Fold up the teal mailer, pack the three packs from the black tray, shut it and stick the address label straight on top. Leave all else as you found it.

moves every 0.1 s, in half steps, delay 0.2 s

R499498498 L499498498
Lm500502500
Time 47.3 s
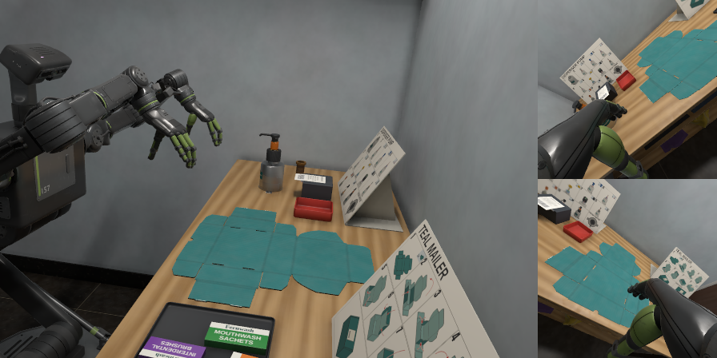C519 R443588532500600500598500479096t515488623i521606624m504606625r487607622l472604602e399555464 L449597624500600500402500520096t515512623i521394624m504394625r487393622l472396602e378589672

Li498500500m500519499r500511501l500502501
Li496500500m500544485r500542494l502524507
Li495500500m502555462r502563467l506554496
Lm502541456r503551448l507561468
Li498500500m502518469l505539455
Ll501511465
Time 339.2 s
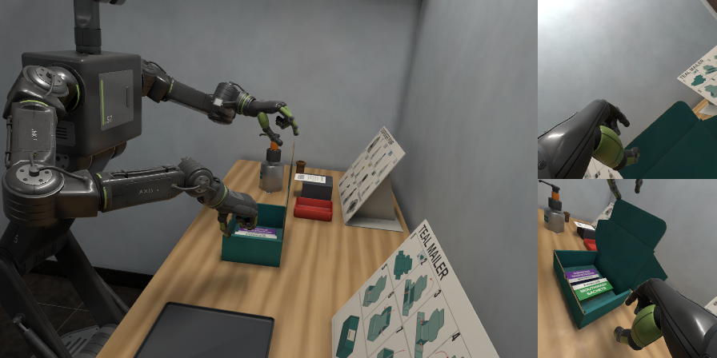C519 R493617493505595532591483537027t515518624i515576625m506543575r490540566l479539560e408576424 L523568542564573476432569525025t515481624i516425625m506457574r490460567l478461560e466575631

R506502528525544521500
R505506531524538519500
R507516539515526512500
R510522540508514507500e521524527
R506514524
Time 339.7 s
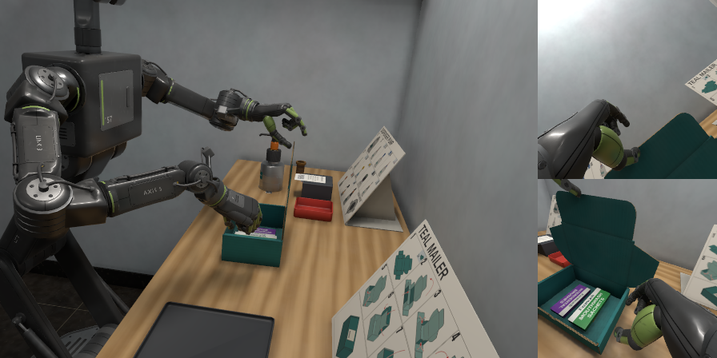C519 R495619500504586551600498496027t515518624i515576625m506543575r490540566l479539560e410584429 L526568539568570476435572524025t515481624i516425625m506457574r490460567l478461560e467576630

hold
L497498499
hold
R501502502 L497506499t500495500i499504500
R512516505 L494536501
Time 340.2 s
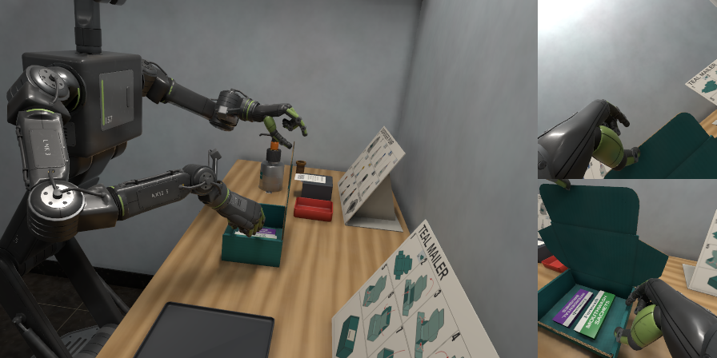C519 R497621505504585553600500492027t515518624i515576625m506543575r490540566l479539560e412585431 L526568539568570476435572524025t515481624i516425625m506457574r490460567l478461560e467576630

R518528509 L491562500i500505500
R513528507 L489556501499498498500t500496500i500505500
R504518503 L489532501497498495500i500505500
R497510499 L489512501496500493500t500496500i500505500
Rt498500500 L491504500498500492500t500496500i500505500
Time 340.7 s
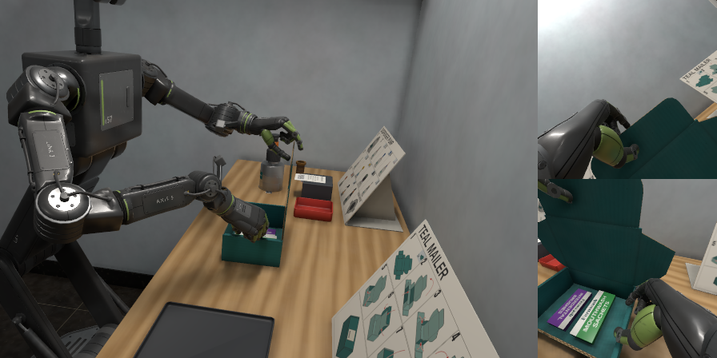C519 R500626506504585553600500493027t516517624i515576625m506543575r490540566l479539560e414588434 L524579539568569476435573523016t515475624i515431625m506457574r490460567l478461560e462583630

R496506497t497500500 L493500499498500492500t500496500i500505500
L495500498498500492500t500496500i500501500e497502504
Rt496499500i499501500 L496502500498500492500t500496500
L494502501497500495500t500494499i501508498r500500499l500500499
L494500501497500495500t502483494i504522492m500500498r500500497l500500497
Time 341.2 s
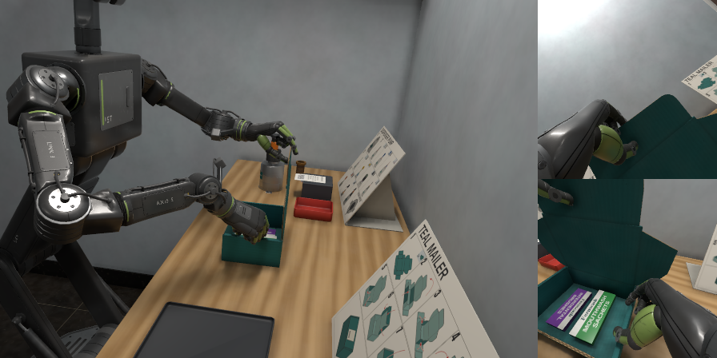C519 R500627506504585553600500493027t517518624i516576625m506543575r490540566l479539560e414588434 L523580539573563474441578521009t515470624i515435626m506457574r490460567l478461560e461585631

Rt495499500 L496500500497500490500t503472487i506533485m500500497l501500497
L494506501493500479500t504469485i506530485m500500497r500500497
Rt495499500 L494510501489500470500t503470486i504523489m500500497r500500497l501499497
L492512502489500465500i504521490m500500497r500500497
Rt494499500 L492516502489498465500m500500497r500500497e470534498
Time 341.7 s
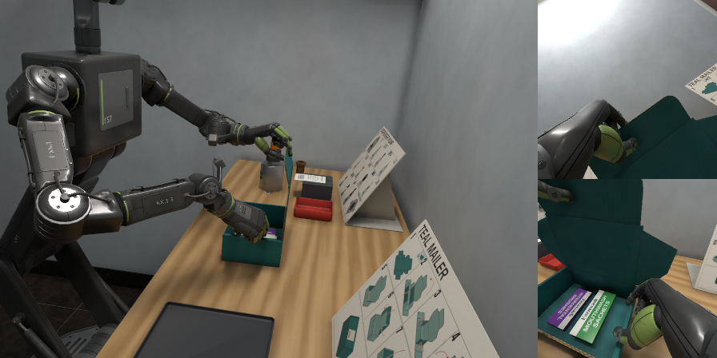C519 R500627506504584553600500493027t517518624i515576625m506543575r490540566l479539560e414588434 L521581539580553472450585517000t516464623i517447622m506457571r490460563l479461557e456590632

L495524503489498465500t503473487i504522489m500500497r500500497l500500498e474530493
Rt494498500 L496532502489500470500
L503542501493502479500t502476488m500500497r500499497l500500498
Rt494498500 L509550500496500488500t502477489i505527486m500500497l500499498
Rt493498499i499500500 L515556499t502481491i505530484
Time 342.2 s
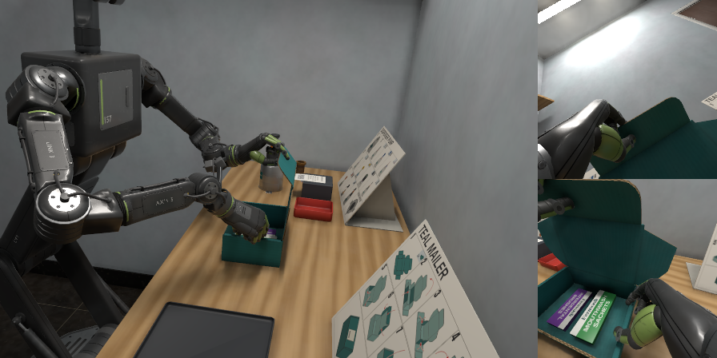C519 R500627506504584553600500493027t516518625i515577625m506543575r490540566l479539560e414588434 L520585539592525468477597508000t517457621i517445624m506456566r490460559l479460553e450598631

L511550499500502500500i506531483m500499498r499499499l500499499
L489520501501502502500i506529484l500499499
Rt493498500 L466492504503500505500t503477488m500499499r500499499
Rt493498500 L454478504505500509500i505526486r500498499
L457478504505500509500
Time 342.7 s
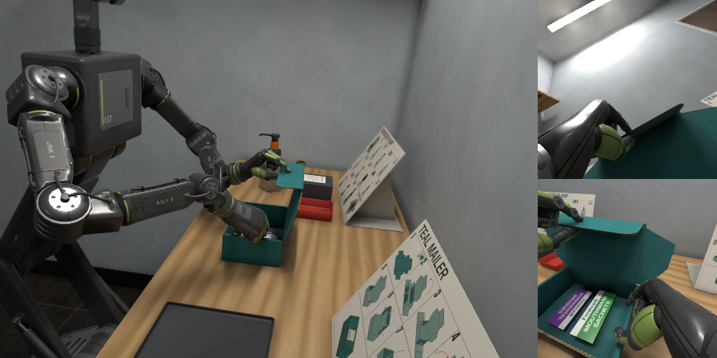C519 R500627506504584553600500493027t516517624i515576625m506543575r490540566l479539560e414588434 L520593539592521467480598507000t516459622i517447623m506455563r490459556l478458551e447600630

L474488502
L489496501
hold
hold
L500496500502500504500t502483492i503519490
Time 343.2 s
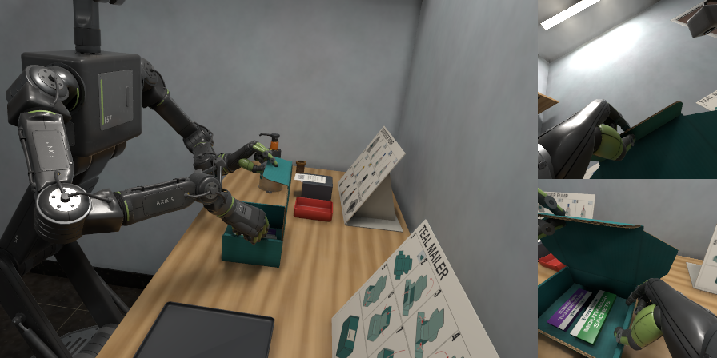C519 R500627506504584553600500493027t515517624i515576625m506543575r490540566l479539560e414588434 L513590540591526468476597509000t517458622i517447624m507455563r490457556l478458551e445600633

L500492500501500506500t501495498i501506498
L500488500501500506500t500501500i500499500e509490504
Ri501500500 L498488501504500507500t499503500i499497500e510490506
L496488502504500507500t499506500i499495500m500500501e507492505
L494484501503500510500t499505501i499497500m500500502r500501502l500501501
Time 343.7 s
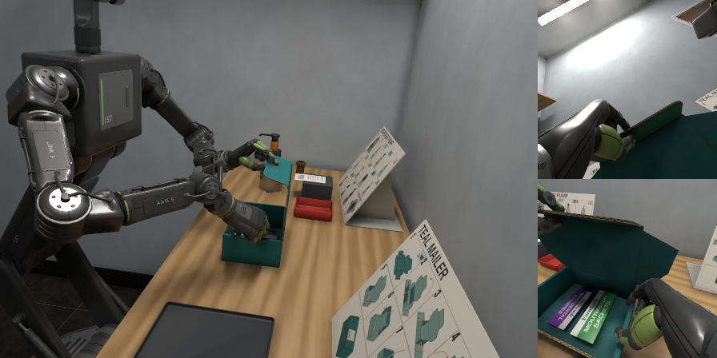C519 R500627506504584553600500493027t515517624i515576625m506543575r490540566l479539560e414588434 L513588540590530468472595510000t517460622i517444624m507455563r490457556l478458551e446599633

L480474501504500512500t499512502i499489501
R495502494t496503500i499495500 L467468502505500513500t499513502i499486501m500503505r500502506l501502505
R491480487499502498500t500505500 L459464508504500516500t499512501i499489500m500502505r500501504l501501504
R488456477500504500500t501505500 L458464515500500522500t499505500i499497500m500500506l501502504
R497442456504506498500t503506499i501494499 L475474534494498532500t500501500m500499506r500502503l501502503
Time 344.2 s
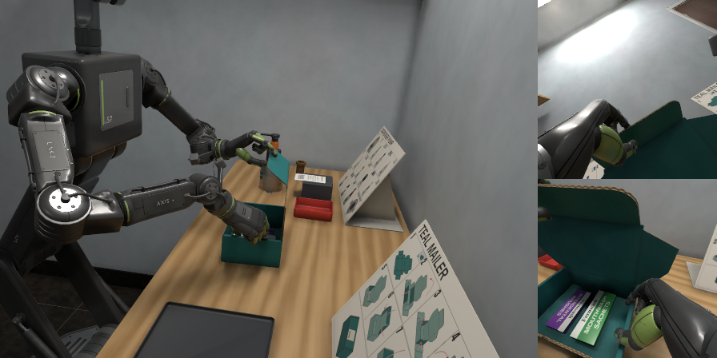C519 R499627506504585553600501492025t513518624i515574625m506543575r490540566l479539560e413587433 L508583541586541469461591513015t515474624i516430625m507457567r490459560l478460554e448597635

R508442437508510498500t503518496i503482496m500500497r500500498l500500498 L493484551487498541500r500502503e504464538
R516444428511512499500t501500500i500499500m499500500r500500501l501500500 L505492565482496548500r500501503l500500502e501450554
R517446430511512499500t500506499i500495499m500500499r500500499l500500499 L509498572481494550500e493444560
R518454443508512498500t499492502i498509502m500500501r500500501l500500501 L512500575480494551500r500499502e485436567
R523462458508512498500i499506501m500500501 L512500575478496552500l500499501
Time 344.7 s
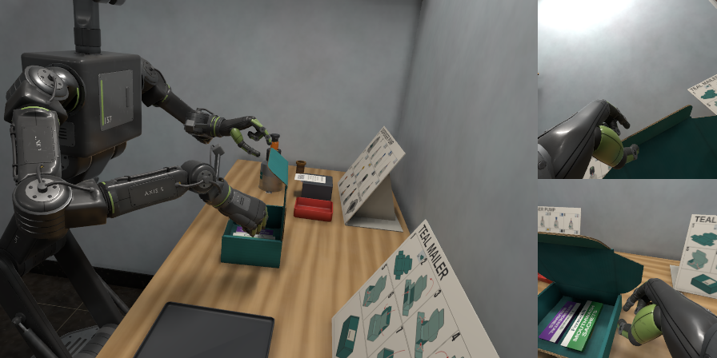C519 R501612491509581557599500484009t516529623i516564624m506543573r490540565l479539559e408579425 L504579553567565465431573504018t515476624i515429625m507457574r490461564l479462558e447586646

R532468472508510498500 L517506575480496551500
R540470481506510499500 L524512571480496549500
R542474489506510499500 L533520566478496543500
R541478492504508498500 L541530557478496536500
R539478493504508498500 L555542553479498529500
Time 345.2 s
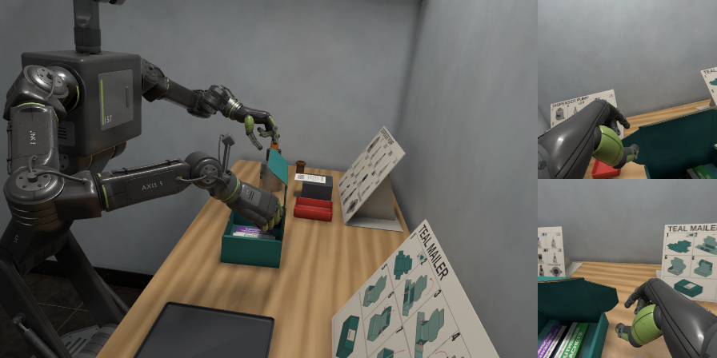C519 R510603482517577562596500473018t515524624i515570625m506543574r490540566l479539559e411577426 L509582573534581453406533489018t515476624i515429625m507457574r490460566l479461559e439568663

R537480494505508497500 L564550548479500525500
R522488495 L571556549478500523500
L568554543480498522500
R497498499 L541534526489498513500
L511510508
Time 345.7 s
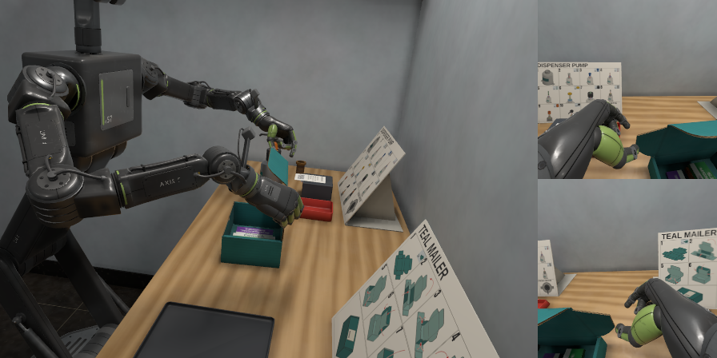C519 R520599480521574563595500468018t515524624i515570625m506543574r490540566l479539559e416576428 L525595586513576437401504484018t515476624i515429625m507457574r490460566l479461559e438567664

L496498500500500500500
L495498498
hold
hold
hold
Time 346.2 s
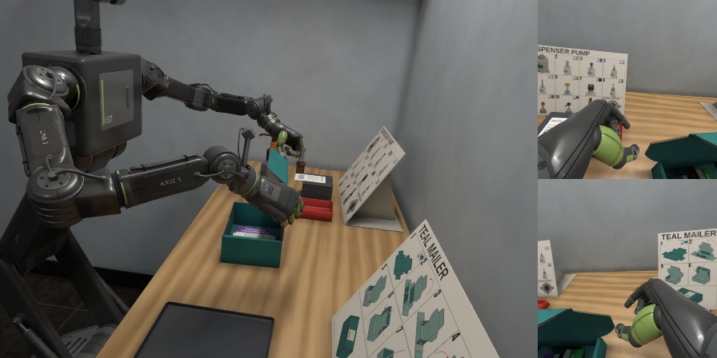C519 R519599480521574563595500468018t515524624i515570625m506543574r490540566l479539559e416576428 L528598588511574434401500484018t515476624i515429625m507457574r490460566l479461559e438567664

hold
L496498497
hold
hold
hold
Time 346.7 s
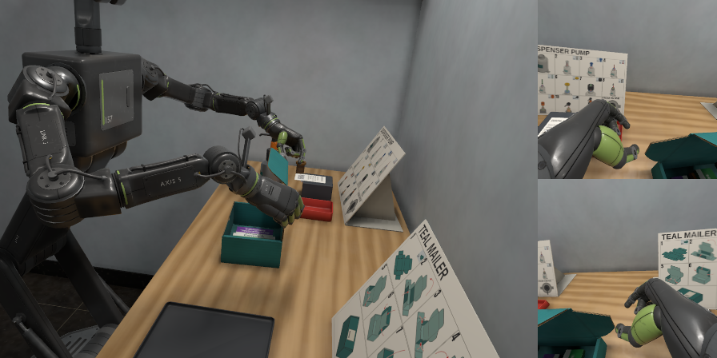C519 R519599480521574563595500468018t515524624i515570625m506543574r490540566l479539559e416577428 L528598588511574434401500484018t515476624i515429625m507457574r490460566l479461559e438567664

R501506527504496500500 L484506465496496500500
R503512553510492497500e518514518 L473512435492492497500
R502512555510494497500 L477510435492494497500
R502506542507498496500 L489506449492498497500
R499504523504500498500 L496502471e509514486
R497500506
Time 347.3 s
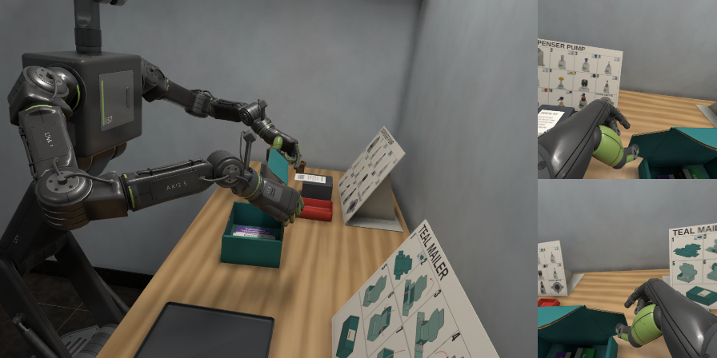C519 R520601490520570568596500472018t515524624i515570625m506543574r490540566l479539559e419580432 L525600577514571431402500480018t515476624i515429625m507457574r490460566l479461559e440575659

hold
Rt500506500i500495500 Lt500496500i500504500
hold
Ri500495500 L497498499i500505500
Rt500505500i500495500 Lt500497500i500505500
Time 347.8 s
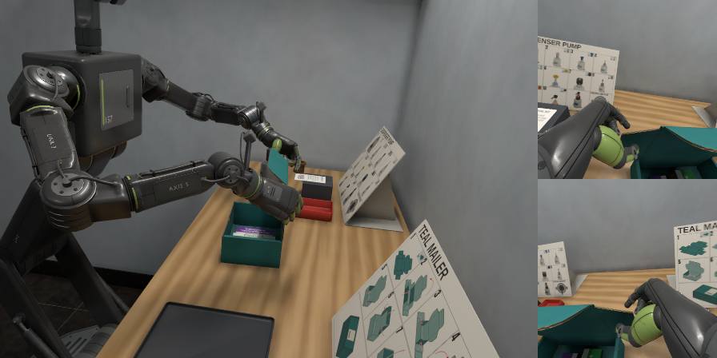C519 R520602492520570569596500472014t515526624i515568625m506543574r490540566l479539559e419580432 L525601574514570430402500480015t515474624i515431625m507457574r490460566l479461559e441575659

Ri500495500 Lt500497500
Rt500504500i500495500 Lt500497500i501505500
Rt500504500i500495500 Lt500497500i501505500
Rt500504500i501495500 Lt500497500i501505500
Rt500504500i501494500 Lt500497500i500505500
